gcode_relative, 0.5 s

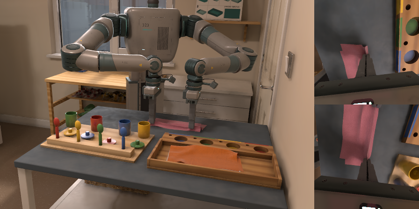R 519 -106 27, 0 0 -100, 88 -48 0, 2. L 609 51 26, 0 0 -100, 88 -48 0, 2. Base. Camera 1738 -414 505, -92 25 -30, 25 97 3

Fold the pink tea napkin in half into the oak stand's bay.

T1 G91 G1 X2.8 Y0.1 Z-3.7 A0.0 B0.0 C0.0 S14.0
T2 G91 G1 X2.8 Y-0.5 Z-3.8 A-0.1 B0.1 C0.0 S13.7
